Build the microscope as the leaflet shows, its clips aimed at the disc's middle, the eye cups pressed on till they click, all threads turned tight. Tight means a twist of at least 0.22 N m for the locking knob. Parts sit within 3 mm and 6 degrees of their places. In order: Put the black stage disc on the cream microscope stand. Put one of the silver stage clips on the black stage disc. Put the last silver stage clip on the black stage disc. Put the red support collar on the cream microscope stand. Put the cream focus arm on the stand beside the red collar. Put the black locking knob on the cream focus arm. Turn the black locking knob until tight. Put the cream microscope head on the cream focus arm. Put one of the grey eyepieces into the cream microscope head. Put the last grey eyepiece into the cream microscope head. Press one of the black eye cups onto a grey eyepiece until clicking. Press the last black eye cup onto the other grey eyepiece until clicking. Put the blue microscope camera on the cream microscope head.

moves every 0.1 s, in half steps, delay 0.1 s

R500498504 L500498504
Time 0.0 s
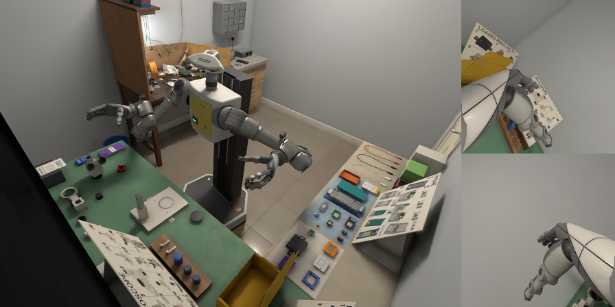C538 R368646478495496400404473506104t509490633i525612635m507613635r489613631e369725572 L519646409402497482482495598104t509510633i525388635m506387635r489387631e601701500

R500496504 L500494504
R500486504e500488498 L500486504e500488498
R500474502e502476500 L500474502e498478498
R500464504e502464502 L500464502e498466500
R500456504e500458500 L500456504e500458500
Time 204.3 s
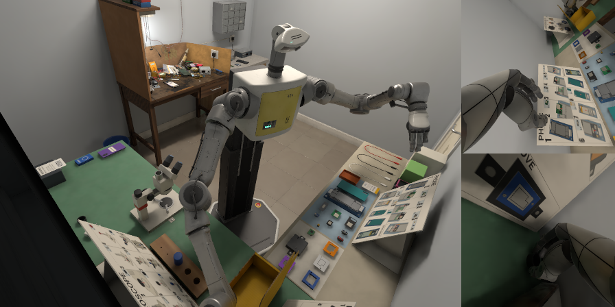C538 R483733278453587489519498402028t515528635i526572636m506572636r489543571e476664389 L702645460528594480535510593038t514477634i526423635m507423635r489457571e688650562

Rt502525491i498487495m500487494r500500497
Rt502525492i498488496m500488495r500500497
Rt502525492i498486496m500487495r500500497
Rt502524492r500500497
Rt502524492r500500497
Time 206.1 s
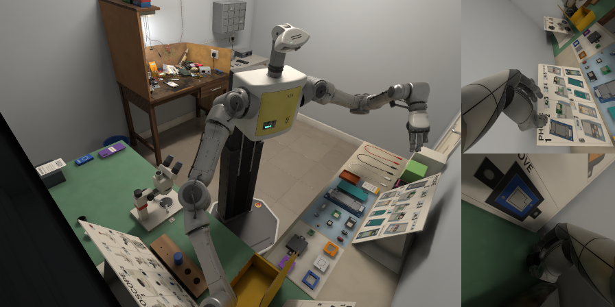C538 R483731279453588490519498402025t515529634i526571636m506570635r488547560e475663389 L702645459528594480535510593038t514477634i526423635m507423635r489457571e688650562

R503444512t502526491i498486495m500488495e470474497
R506438515t503530490i497484495m499486494
R506430515t503533487i497483494m499484493
R505420511t503534487i497482494
R507414509t503534487m500484493
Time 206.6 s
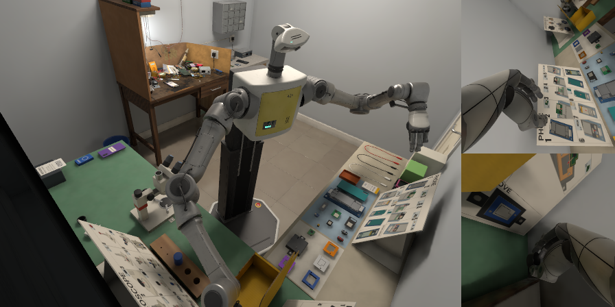C538 R485716282453587490518498402025t515529634i526571636m506570635r488547560e465656390 L702645460528594480535510593038t514477634i526423635m507423635r489457571e688650562

R507412511t503534487
R510410517500498496500t503534487
R515408529499496492500t503534487e464456502
R520408540499494490500t503534487e458454507
R526410550499492488500t503534487
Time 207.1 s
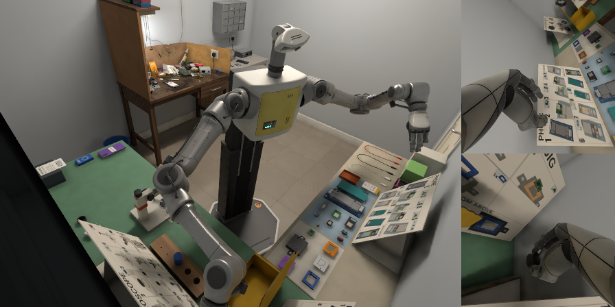C538 R489690287456589487521496402024t515529634i527570636m507570635r488547560e453644391 L702645459528594480535510593038t514477634i526423635m507423635r489457571e688650562

R524414558498492486500t503534487
R521418564496490484500t503534487
R516422573496488482500t503534487
R511426581496488480500t503534487
R504430590494486479500t503534487
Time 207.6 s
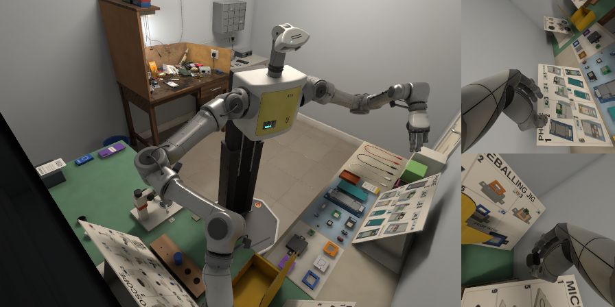C538 R495669303470593479529488405024t515529634i527570636m507570635r488547560e436632400 L702645459528594480535510593038t514477634i526423635m507423635r489457571e688650562

R500438597493484477500t503534487e421428571
R499444599493484477500t503534487e426416576
R500448595491482477500t503534487e434450578
R502458578494484481500t504534487e455502563
R500468554496490486500t504534487e471524545
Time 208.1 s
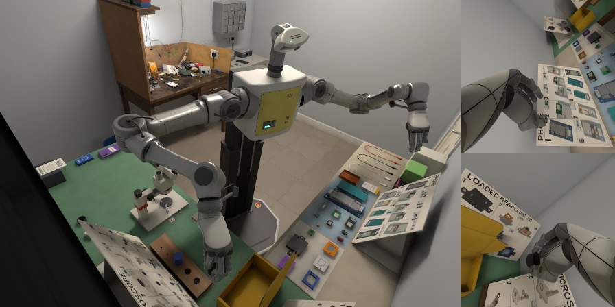C538 R497654326491595469539475411024t515529634i527570636m507570635r488547560e420619417 L702645460528594480535510593038t514477634i526423635m507423635r489457571e688650562

R498482534497494492500t504534487
R498490516t504534487
Rt503531489i497483494m499485494
Rt502524492i497486495m500488495
R498498504t502524492
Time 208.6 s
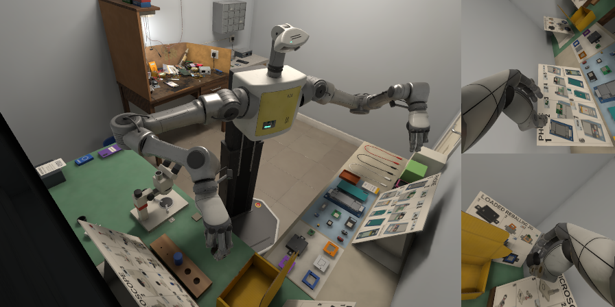C538 R498650334499594466542470414025t515529634i527570636m506570635r488547560e416623424 L702645459528594480535510593038t514477634i526423635m507423635r489457571e688650562

Rt502524492i497487496
Rt502525492
Rt502525492
Rt502525492
Rt502525492 B499499498
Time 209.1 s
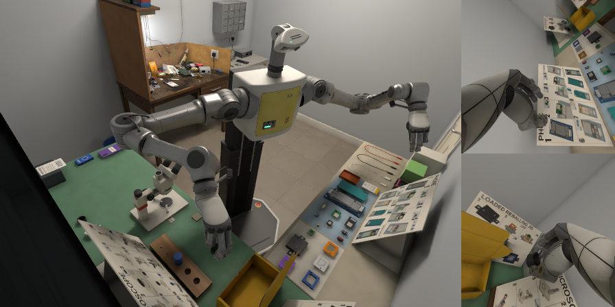C538 R497650334499594466541470414025t515529634i526571636m507570635r488547560e416623425 L702645460528594480535510593038t514477634i526423635m507423635r489457571e688650562

Rt502525492 B496496491
Rt503525492 B491492482
Rt503525492 B485488472
R490500503500500498500t503525492 B480483463
Rt503525492 B476479454
